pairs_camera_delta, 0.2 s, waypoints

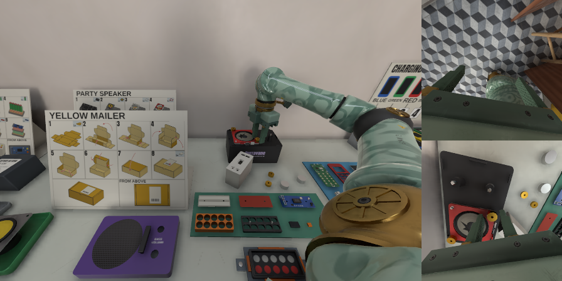R 187 -12 611, 0 82 57, 42 52 -75, 34. L -415 591 243, 0 83 56, 59 -45 67, 110. Base. Head -44 34. Camera 1267, 0 -83 -56

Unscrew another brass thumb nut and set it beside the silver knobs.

R: position x=+0 y=+0 z=-1 rotation rx=+0.0 ry=-8.7 rz=-5.9 grip=-29 | L: position x=+0 y=+0 z=+0 | base forward=+0 left=+0 turn_left=+0.0
